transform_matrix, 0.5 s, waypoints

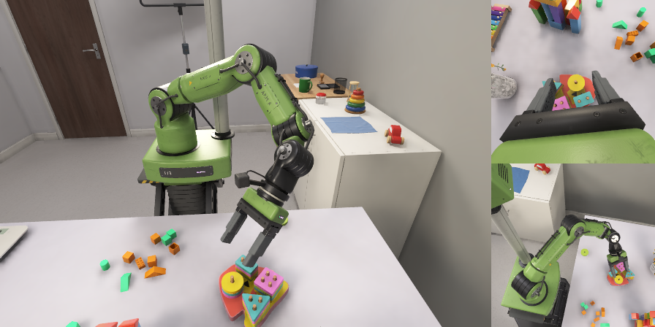R 455 204 131, 40 -56 -73, -82 -58 0, 70. Camera 831 215 559, -86 2 -51, 4 100 -3
matrix: 0.418 -0.815 0.400 0.455 -0.594 -0.579 -0.559 0.204 0.688 -0.004 -0.726 0.131; gripper: 0.070

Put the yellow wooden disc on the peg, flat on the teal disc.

matrix: 0.417 -0.817 0.399 0.450 -0.593 -0.577 -0.562 0.210 0.689 -0.002 -0.725 0.142
